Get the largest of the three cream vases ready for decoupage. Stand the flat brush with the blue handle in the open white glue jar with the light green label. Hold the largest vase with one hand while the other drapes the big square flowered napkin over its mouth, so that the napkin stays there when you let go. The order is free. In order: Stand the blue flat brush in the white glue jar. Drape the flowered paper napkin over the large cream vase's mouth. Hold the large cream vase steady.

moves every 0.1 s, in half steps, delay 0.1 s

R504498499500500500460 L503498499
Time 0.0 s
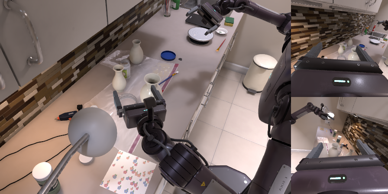C546 R562619479431507428432461562110e687630510 L498623374468507595595505531110e579660293

R501504498501500498460
R496512499504500495460
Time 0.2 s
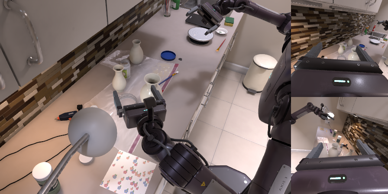C546 R562619479431507428432461562110e687630510 L498623374468507595595505531110e579660293

R485526501506500487500e478490510
R473542504509502480460e458500514
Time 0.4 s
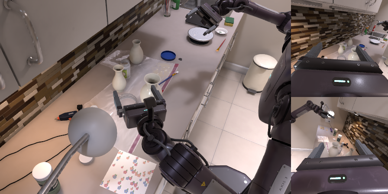C546 R561621479431510428430462561095e686629511 L498623374468507595595505531110e579660293

R467556506512502475460e443508515
R463566505516502471462e431514513
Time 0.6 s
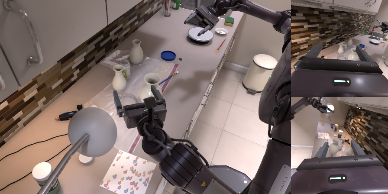C546 R557626480432519429428466560070e682628512 L498623374468507595595505531110e579660293

R461570502516504471500
R464572501518504470500
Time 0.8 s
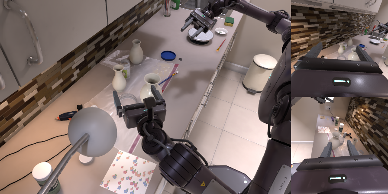C546 R552634480434530431425471559042e675630514 L497623374468507595595504531110e579660293

R466574502518504470500
R466572502517506472500
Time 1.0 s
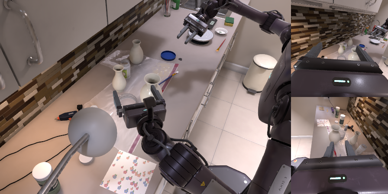C546 R548643481437542434422476558035e667631515 L497623374468507595595505531110e579660293

R468572502517508472500
R472572502518508470500
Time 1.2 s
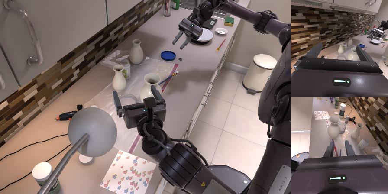C546 R544651481441553439421481559035e659632515 L498623374468507595595505531110e579660293

R474572502518508470500
R477570501517508472500e439480495
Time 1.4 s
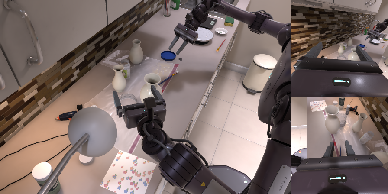C546 R540659481446563444421486560035e652632514 L498623374468507595595505531110e579660293

R479566500517508474500e444466497
R483562501519510475500e441466494
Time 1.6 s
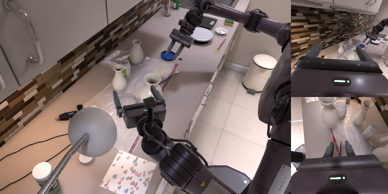C546 R537667481452572450421491561035e645630514 L497623374468507595595504531110e579660293

R487560502519510473500e439474487
R491556501519510473500e436472484
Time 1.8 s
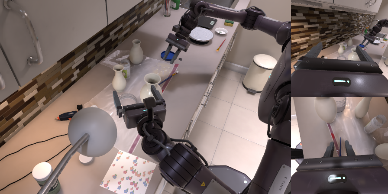C546 R535674481459580457423494564035e639626513 L497623374468507595595504531110e580660293

R494550500518510476500e445476482
R498542499517510478500e447474481
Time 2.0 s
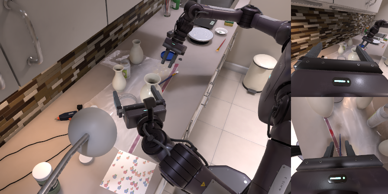C546 R534681481466587465425498566035e633623511 L497623374468507595595504531110e580660293

R503532499514506483500e459480483
R503520499509504490500e473488487
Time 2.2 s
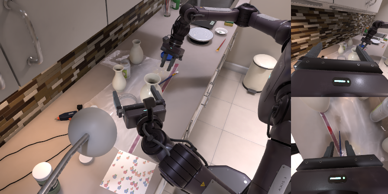C546 R534685481472592471427499568035e628621510 L497623373468507595595504531110e579660293

R504510499504504495500e483492493
R504502501501502498500
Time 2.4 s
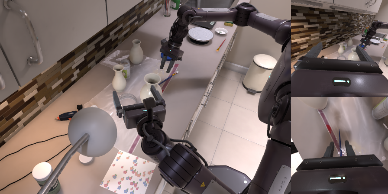C546 R534687481475593474428500570035e625619508 L497623373468507595595504531110e580660293

hold
hold
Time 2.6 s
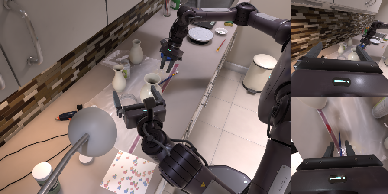C546 R534687481475593474429500570035e624619508 L498623373468507595595504531110e580660293

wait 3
R506498500
hold
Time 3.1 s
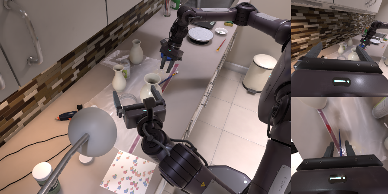C546 R534687481475593474428500570035e624619508 L497623373468507595595504531110e580660293

hold
R503500499
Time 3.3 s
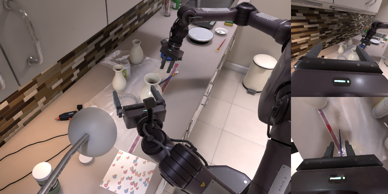C546 R534687481475593474428500570035e625619508 L497623373468507595595504531110e580660293

R501508498
R499518496
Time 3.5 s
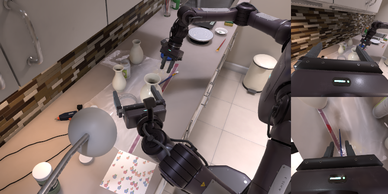C546 R534688481475593474428500570035e625619508 L497623373468507595595504531110e580660293

R496536492
R492550487
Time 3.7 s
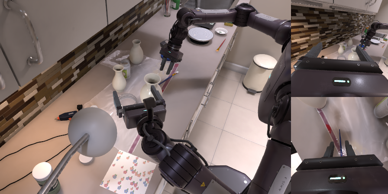C546 R533691480475593474428500570035e624620508 L497623373468507595595504531110e580660293

R488554486
R488550486
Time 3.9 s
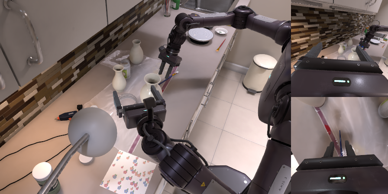C546 R532697479475593474428500570035e623622507 L497623373468507595595504531110e580660293

R492544487
R493532489
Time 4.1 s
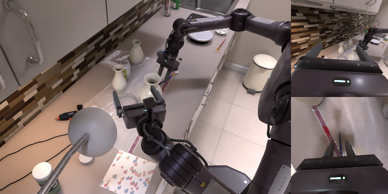C546 R530703477475593474428500570035e621624505 L497623373468507595595504531110e580660293

R497522495
R502514501
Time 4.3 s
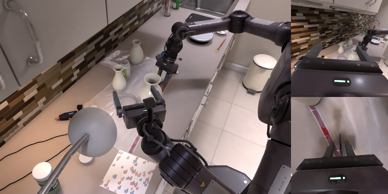C546 R529706476475593474428500570035e619626504 L497623373468507595595504531110e580660293

R504508501
hold
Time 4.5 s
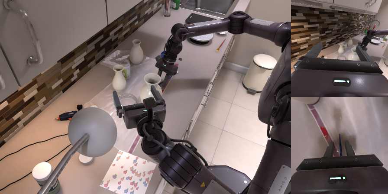C546 R529707476475593474428500570035e619627503 L497623373468507595595504531110e580660293

hold
R504498501
R504496501500500500490
R502496501500500500490
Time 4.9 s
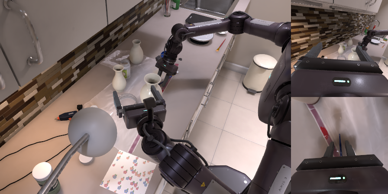C546 R529707476475593474428500570035e619627503 L497623373468507595595504531110e580660293

R503496499500500500465
hold
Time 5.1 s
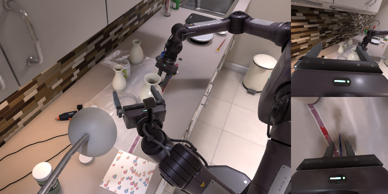C546 R529707476475593474428500570035e619627503 L497623373468507595595504531110e580660293

hold
hold
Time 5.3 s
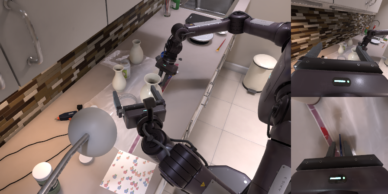C546 R529707476475593474428500570021e619627503 L497623373468507595595504531110e580660293

hold
hold
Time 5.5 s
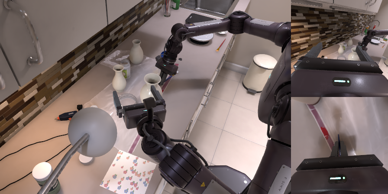C546 R529707476475593474428500570006e619627503 L497623373468507595595504531110e580660293

hold
hold
R504486501
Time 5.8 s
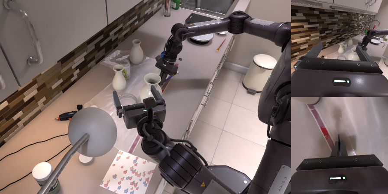C546 R529707476475593474428500570005e619627503 L497623373468507595595504531110e580660293

R502472501499500502500
R496454501497502510500
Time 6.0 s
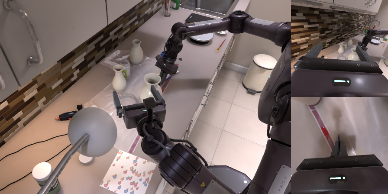C546 R529705476475593474428500570005e619626504 L497623373468507595595504531110e580660293

R487438500494504517500
R479434501491506522500
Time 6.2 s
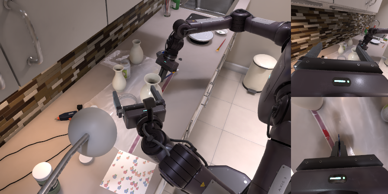C546 R528699476470592473429498571005e621625505 L497623373468507595595504531110e580660293

R470434501488508530500
R464436501488508532500
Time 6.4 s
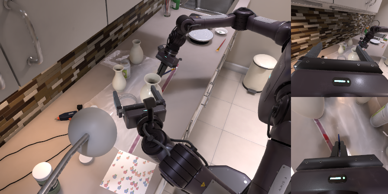C546 R525692476461587471432494573005e624624507 L498623373468507595595504531110e580660293

R460434502488508532500
R457434503488508532500
